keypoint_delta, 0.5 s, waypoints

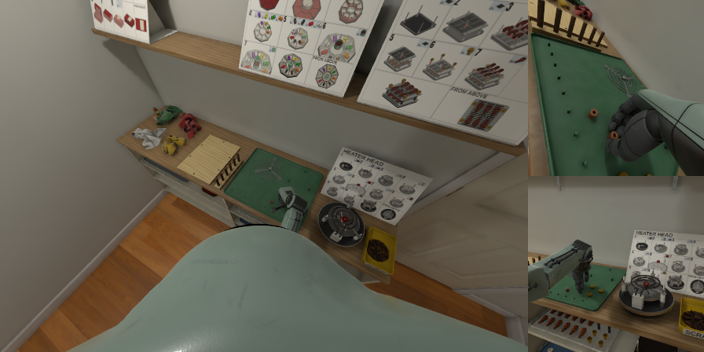R 108 921 440, 0 100 0, -11 0 99, 15, tips 20 39 149, 31 73 150, 8 74 150, -14 48 79. Base. Camera 1807, 0 83 56, 100 0 0

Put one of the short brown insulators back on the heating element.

R500500500498500515502500485t500507499i499494499m500494499r500500500 B500500500
